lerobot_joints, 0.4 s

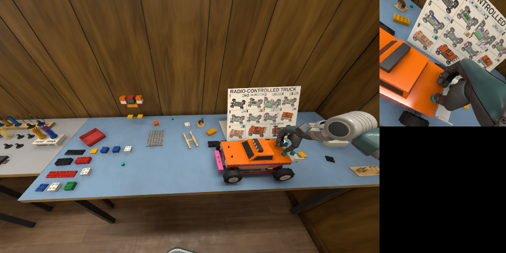R joints 78 72 -76 101 82 -61 15, 550 -308 964, -8 3 -100, 96 25 -7, 19, tips 14 29 124, 24 64 126, 6 63 125, -10 40 66, -22 39 59. Torso joints 668. Base. Camera 129 14 1396, 72 16 -67, 21 -98 0
{"j1.pos": 78.3, "j2.pos": 72.4, "j3.pos": -76.2, "j4.pos": 100.7, "j5.pos": 81.6, "j6.pos": -60.9, "j7.pos": 15.4, "grip.pos": 20, "thumb_x.pos": 14.3, "thumb_y.pos": 29.3, "thumb_z.pos": 123.8, "index_x.pos": 24.0, "index_y.pos": 63.6, "index_z.pos": 125.9, "middle_x.pos": 6.1, "middle_y.pos": 63.1, "middle_z.pos": 125.2, "ring_x.pos": -9.8, "ring_y.pos": 40.1, "ring_z.pos": 65.7, "little_x.pos": -21.6, "little_y.pos": 39.3, "little_z.pos": 59.5, "t1.pos": 667.6, "forward.pos": 0.0, "left.pos": 0.0, "turn_left.pos": 0.0}

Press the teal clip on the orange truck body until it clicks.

{"j1.pos": 80.2, "j2.pos": 73.1, "j3.pos": -79.5, "j4.pos": 101.4, "j5.pos": 81.7, "j6.pos": -59.4, "j7.pos": 15.8, "grip.pos": 18, "thumb_x.pos": 16.3, "thumb_y.pos": 31.2, "thumb_z.pos": 124.8, "index_x.pos": 24.0, "index_y.pos": 64.3, "index_z.pos": 125.8, "middle_x.pos": 6.1, "middle_y.pos": 63.2, "middle_z.pos": 125.2, "ring_x.pos": -9.8, "ring_y.pos": 39.9, "ring_z.pos": 65.6, "little_x.pos": -21.0, "little_y.pos": 39.4, "little_z.pos": 58.6, "t1.pos": 666.5, "forward.pos": 0.0, "left.pos": 0.1, "turn_left.pos": 0.0}
